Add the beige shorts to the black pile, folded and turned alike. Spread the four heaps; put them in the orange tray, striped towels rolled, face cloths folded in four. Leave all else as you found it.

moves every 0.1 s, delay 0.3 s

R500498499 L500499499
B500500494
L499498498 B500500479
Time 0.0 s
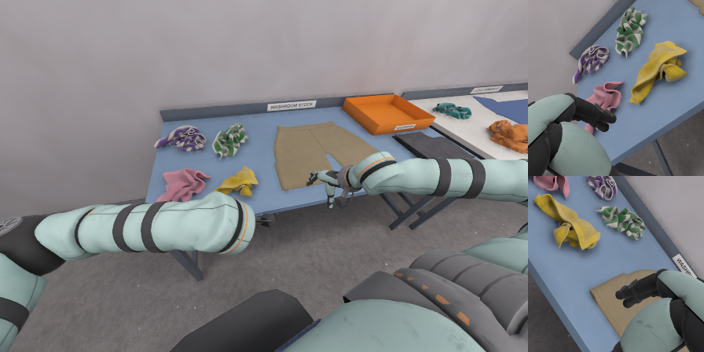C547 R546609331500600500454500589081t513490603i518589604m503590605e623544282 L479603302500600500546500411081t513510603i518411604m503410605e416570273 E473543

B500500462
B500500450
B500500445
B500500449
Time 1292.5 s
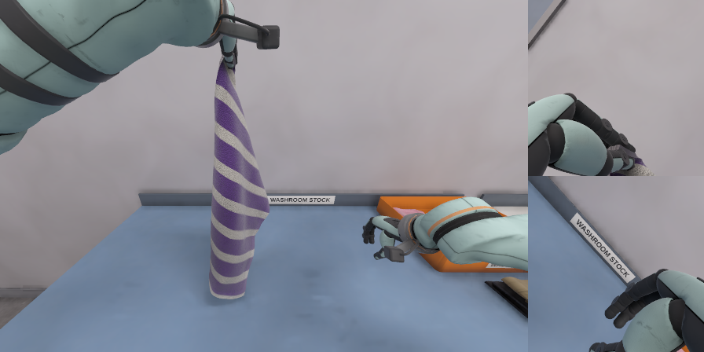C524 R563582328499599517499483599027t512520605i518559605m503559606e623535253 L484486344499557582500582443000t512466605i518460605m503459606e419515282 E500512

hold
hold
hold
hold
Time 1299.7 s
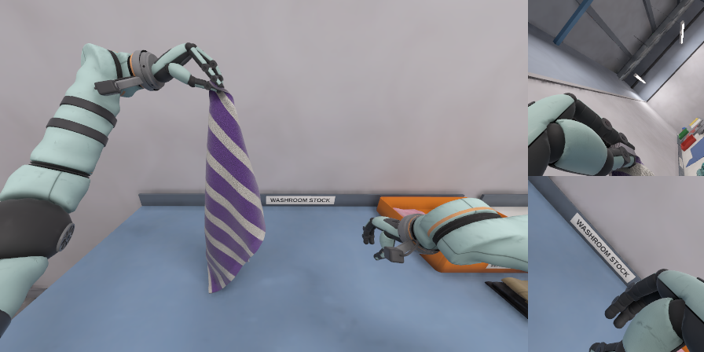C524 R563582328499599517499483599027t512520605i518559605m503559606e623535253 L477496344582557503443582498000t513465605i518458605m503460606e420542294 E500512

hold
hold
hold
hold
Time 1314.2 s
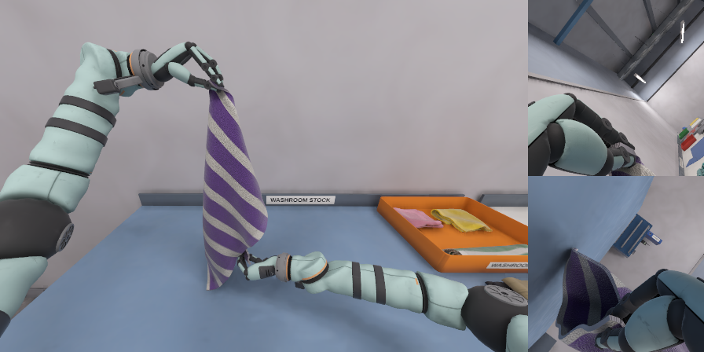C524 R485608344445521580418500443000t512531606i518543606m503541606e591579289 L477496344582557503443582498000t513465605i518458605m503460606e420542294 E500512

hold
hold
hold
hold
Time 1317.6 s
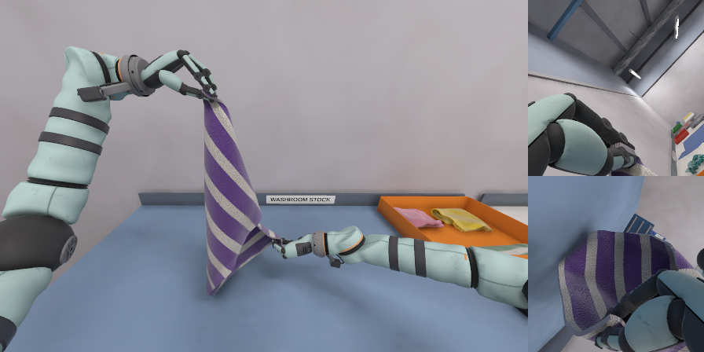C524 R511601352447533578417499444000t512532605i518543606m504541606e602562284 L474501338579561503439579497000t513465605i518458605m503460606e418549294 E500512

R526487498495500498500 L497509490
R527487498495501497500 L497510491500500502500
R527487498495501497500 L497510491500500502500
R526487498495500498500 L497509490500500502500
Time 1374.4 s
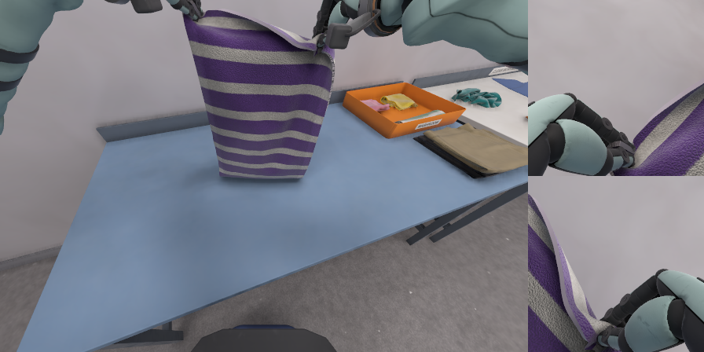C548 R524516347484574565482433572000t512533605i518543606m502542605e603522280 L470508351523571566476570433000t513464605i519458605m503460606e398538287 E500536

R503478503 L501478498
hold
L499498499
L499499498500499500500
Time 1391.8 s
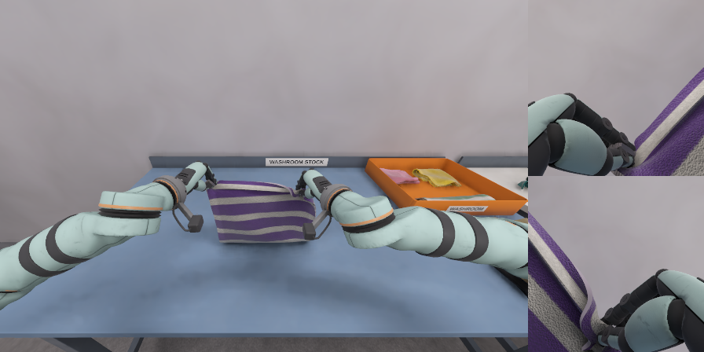C532 R523571344483576562479436574000t512533605i518543606m502542606e608559281 L465566343517576563481565426000t513464605i519459605m503460606e388575275 E500520

R503497513e496497503 L500497513 B484501500
R503497513 L500497513 B484501500
R503498514 L500497514 B484501500
R503499515 L501498516 B484501500
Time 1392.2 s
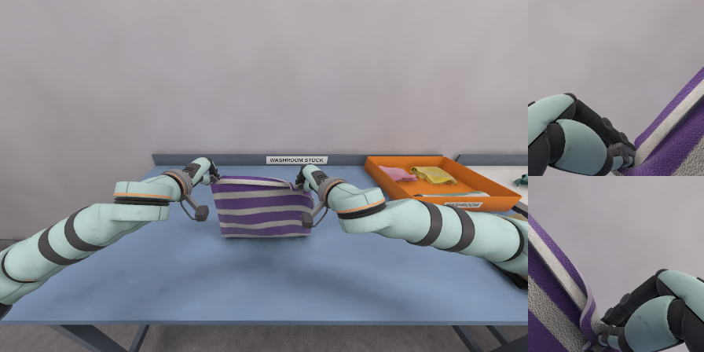C533 R524572350483577562480436574000t512533605i518543606m502542606e607559281 L466567349517576562481565426000t513464605i519459605m503460606e391576277 E500520

R503498516 L501498516 B484501500
R503498516 L500498515 B484502500
R503498515 L500498514 B483502500
R502497514 L500497515 B483501501
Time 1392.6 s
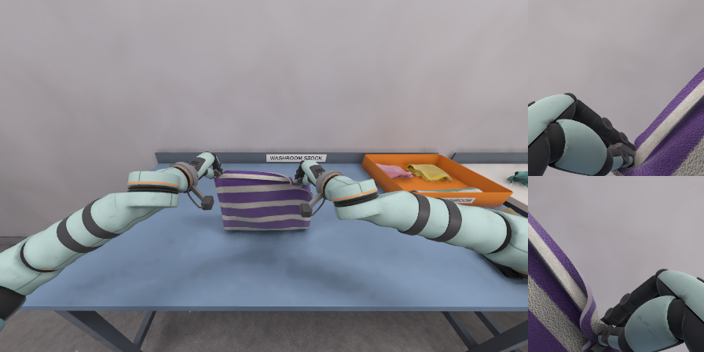C532 R525572357483577562480436574000t512533605i518543606m502542606e606559283 L467566357517576563481565426000t513464605i519459605m503460606e394576280 E500520

R503497514 L500496514 B484501501
R504498515 L501498514 B484501500
R503499515e495497504 L501498515 B484501500
R503499514 L501497514 B485501500
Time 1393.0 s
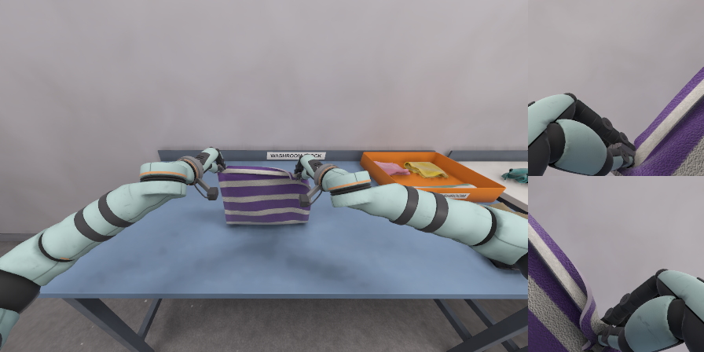C533 R525571364483577562480436574000t512533605i518543606m502542606e604559284 L468567364517576563481565426000t513464605i519459605m503460606e397575282 E500520

R503497513 L500497513 B485502500
R503498513 L500498513 B485502500
R502498512 L500498512e506493506 B486501500
R503498511 L500497511e506493505 B487501500
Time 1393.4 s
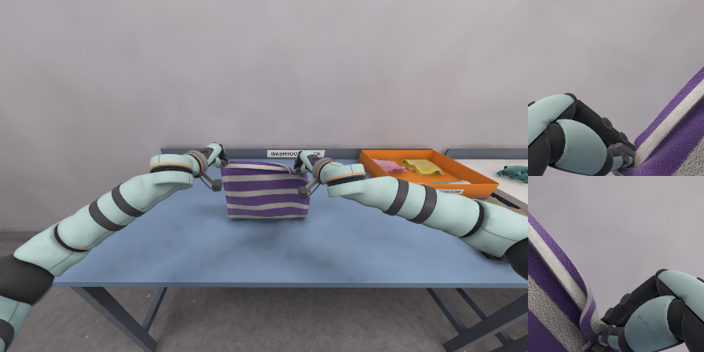C533 R526571371483577562480436574000t512533605i518543606m502542606e601558286 L468566371517576562481565426000t513464605i519459605m503460606e400574285 E500520

R504498511 L500497511e508496505 B488501500
R503498510 L500498510e508497505 B489501500
R502498509 L500498509e507498505 B489501501
R502498509 L499497508e507497505 B490500501
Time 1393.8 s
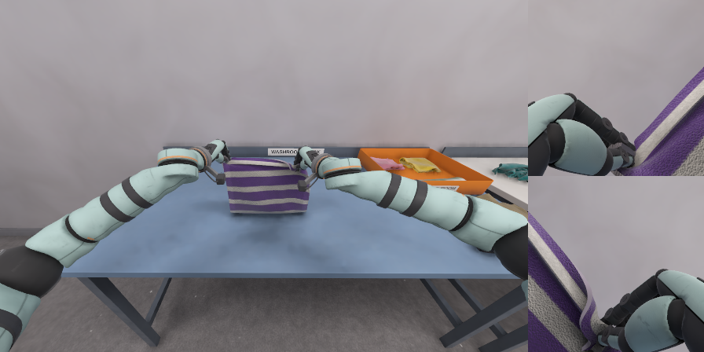C533 R527571377483577562480436574000t512533605i518543606m502542606e599558288 L469566377517576563481565426000t513464605i519459605m503460606e403572287 E500520

R502498507 L499497507e507497504 B491500500
R503498506 L501497506e506498504 B492501500
R502498505 L500498505e506498504 B493501500
R501498505 L498498504e505498503 B495500500
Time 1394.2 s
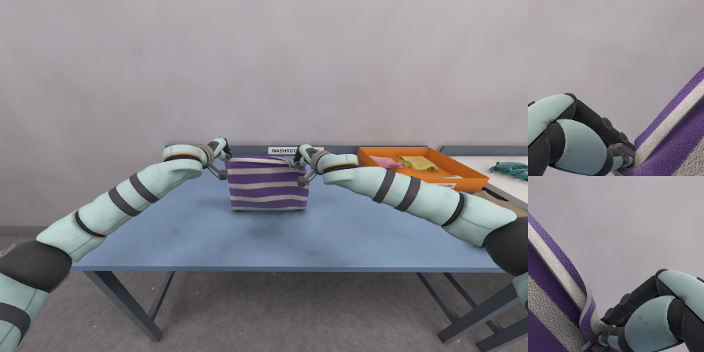C533 R527571382483577562480436574000t512533605i518543606m502542606e597558289 L469566381517576563481565426000t513464605i519459605m503460606e406571289 E500520

R502497503 L498497503e504498502 B496500500
R503499502 L500498502e504499502 B497501500
L499498501e503499502 B498500500
R501498500 Le502499501
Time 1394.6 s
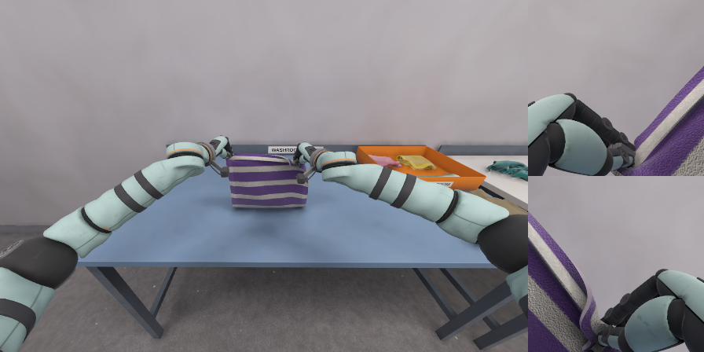C532 R527571385483577562480436574000t512533605i518543606m502542606e595557290 L470566384517576563481565426000t513464605i519459605m503460606e407571290 E500520

hold
hold
hold
L499498498
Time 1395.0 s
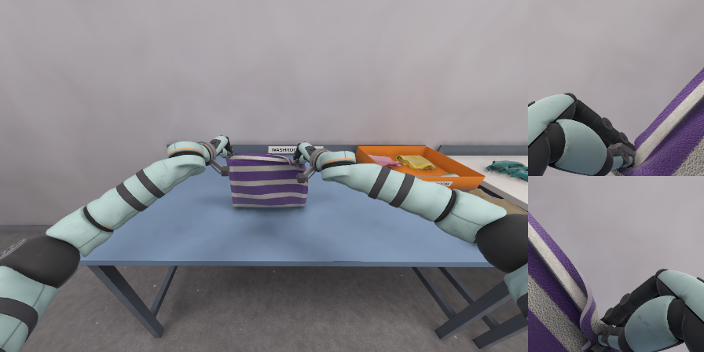C533 R527572386483577562480436574000t512533605i518543606m502542606e594558290 L470567386517576563481565426000t513464605i519459605m503460606e408571290 E500520

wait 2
R500498499 L500498499 E500503
E500518
E500541
R501498498 E500556
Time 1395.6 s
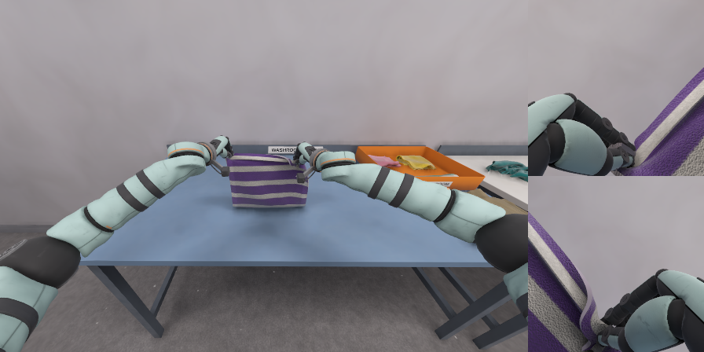C532 R527572386483577562480436574000t512533605i518543606m502542606e594558290 L470567386517576563481565426000t513464605i519459605m503460606e408571290 E500520

E500551
hold
hold
hold
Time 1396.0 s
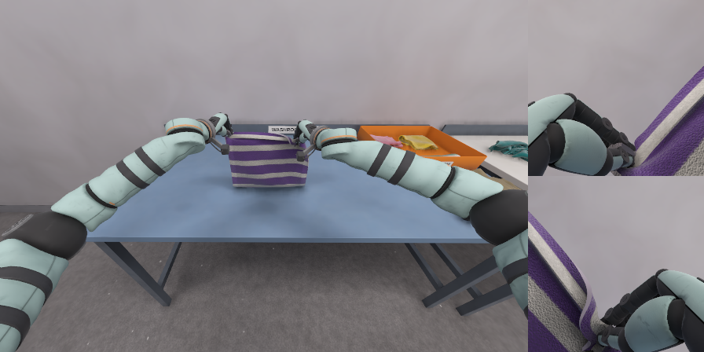C538 R527570386483577562480436574000t512533605i518543606m502542605e594555291 L470564386517576563481565426000t513464605i519459605m503460606e408568291 E500526

hold
hold
hold
hold
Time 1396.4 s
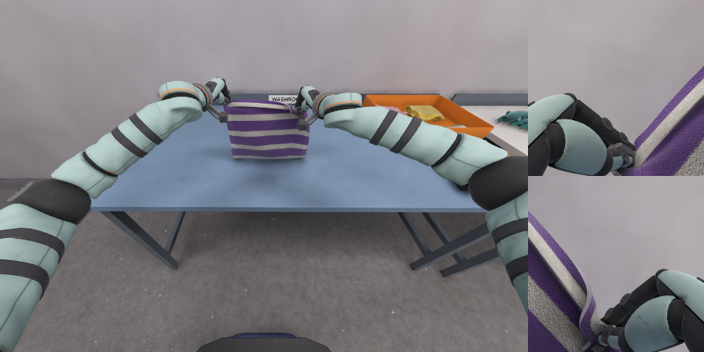C547 R527566387483577562480436574000t512533605i518543606m502542605e594552292 L470561388517576563481565426000t513464605i519459605m503460606e408565292 E500534

R501505491 L499505490
R502512483499500500500 L500513482
R501514481 L500515480499500500500
R501514481498500499500 L499515481
R501515481 L499515481499500501500
R501515481498500499500 L499515481
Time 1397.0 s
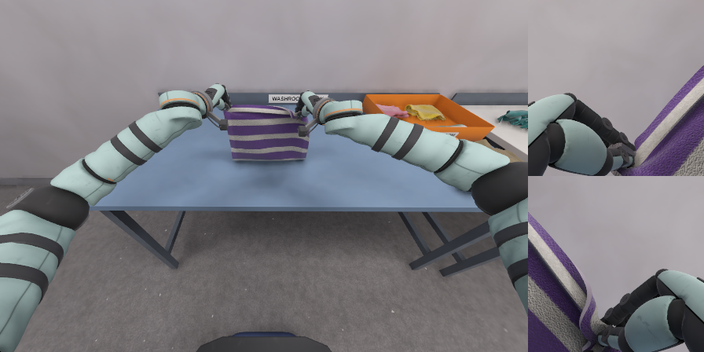C547 R527570383483577561480436574000t512533605i518543606m502542605e596554291 L470566383517576563481565426000t513464605i519459605m503460606e406568290 E500534

R502515481 L499516481
R502515481 L500516480498500500500
R501515480498500500500e506506495 L500515480
R501514481498500499500 L499515481499500501500
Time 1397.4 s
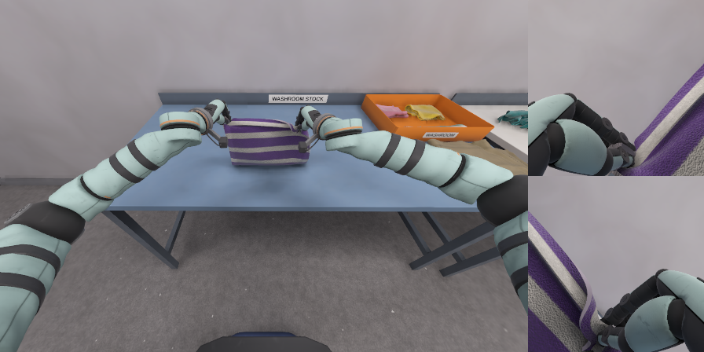C547 R527578375484579560479438576000t512533605i518543606m502542605e600559288 L470573375517577562481564426000t513464605i519459605m503460606e403574286 E500534

R501515481498500499500 L499515481499500501500e494507492
R501515481 L499515481
R501515481499500499500 L499515481498499501500
R501515481498500499500 L500515481
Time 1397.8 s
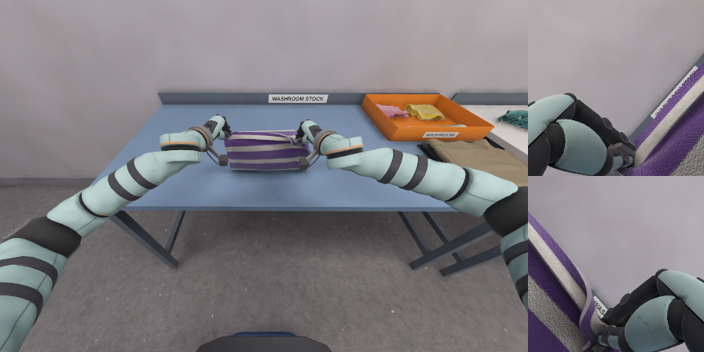C547 R528585367484580558479440577000t512533605i518543606m502542605e603562285 L470581367516578561480563425000t513464605i519459605m503460606e400580282 E500534

R502515481498501499500 L500516481499500500500
R501514481 L499516481499500500500
R501513483498500499500 L499514482499500501500
R501511485497500499500 L499512484499500501500
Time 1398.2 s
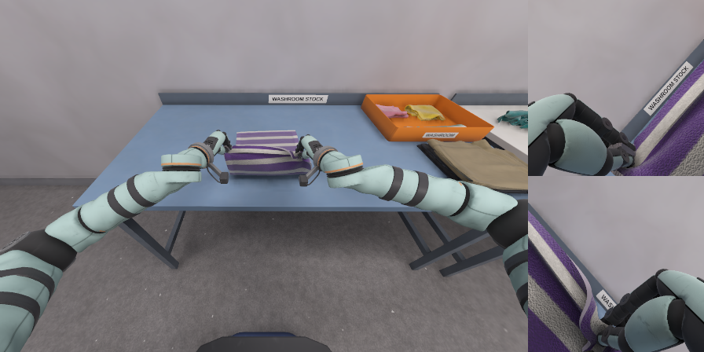C547 R528592360484581556478442578000t512533605i518543606m502542605e606567282 L470588359516579559480561424000t513464605i519459605m503460606e397585278 E500534

R501510486 L499512484
R502511487498500499500e503502497 L500512484499500500500
R502510486497500499500 L500512485
R501510486 L499512485499500501500
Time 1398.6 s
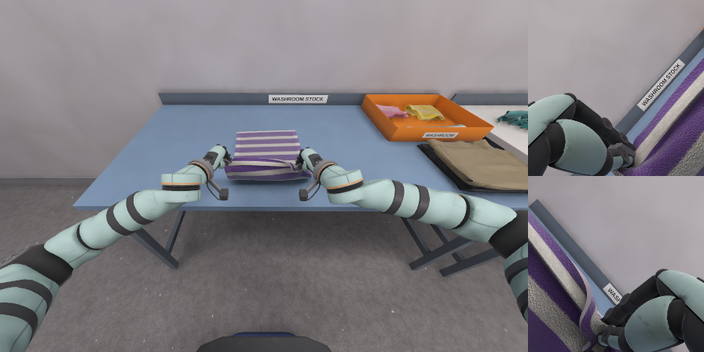C547 R528598353485583554478444580000t512533605i518543606m502542605e607571280 L470595352515580558480560423000t513464605i519459605m503460606e396590273 E500534

R501510486498500499500 L499511484e496504492
R501510486497500499500 L499511484
R501510486497500499500 L499511484499500500500
R501511486 L499512484
